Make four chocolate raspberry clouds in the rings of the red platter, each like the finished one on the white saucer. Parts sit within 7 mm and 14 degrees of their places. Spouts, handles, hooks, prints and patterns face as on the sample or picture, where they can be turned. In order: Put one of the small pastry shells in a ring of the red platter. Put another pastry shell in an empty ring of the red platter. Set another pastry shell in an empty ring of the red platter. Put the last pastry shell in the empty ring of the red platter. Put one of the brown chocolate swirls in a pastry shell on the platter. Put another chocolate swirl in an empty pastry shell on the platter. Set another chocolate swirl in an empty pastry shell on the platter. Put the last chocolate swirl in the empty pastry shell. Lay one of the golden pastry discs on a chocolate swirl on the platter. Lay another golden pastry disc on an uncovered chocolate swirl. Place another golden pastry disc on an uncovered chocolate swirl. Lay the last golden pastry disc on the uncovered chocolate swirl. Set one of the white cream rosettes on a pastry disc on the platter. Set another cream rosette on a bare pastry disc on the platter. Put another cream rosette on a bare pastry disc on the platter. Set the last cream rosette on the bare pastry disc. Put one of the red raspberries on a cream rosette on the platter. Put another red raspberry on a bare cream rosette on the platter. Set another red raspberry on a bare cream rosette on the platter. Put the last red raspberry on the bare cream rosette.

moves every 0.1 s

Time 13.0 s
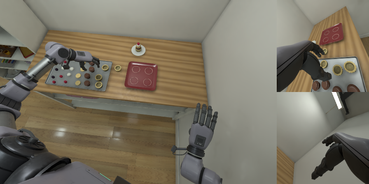C569 R569632272545544578494414551096t515488623i526605624m505606625r484606622l460602603e546640140 L424664358500600500407500462068t515495625i524412626m505412625r489460566l473462559e372604276

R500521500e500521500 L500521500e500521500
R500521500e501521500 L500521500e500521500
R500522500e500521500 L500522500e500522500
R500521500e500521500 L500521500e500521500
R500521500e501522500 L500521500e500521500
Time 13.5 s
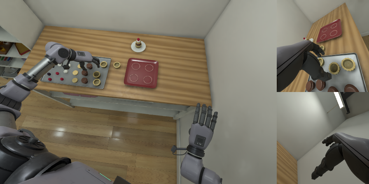C569 R569632272545544578494414551096t515488623i526605624m505606625r484606622l460602603e545640141 L424664358500600500407500462068t515495625i524412626m505412625r489460566l473462559e372604276

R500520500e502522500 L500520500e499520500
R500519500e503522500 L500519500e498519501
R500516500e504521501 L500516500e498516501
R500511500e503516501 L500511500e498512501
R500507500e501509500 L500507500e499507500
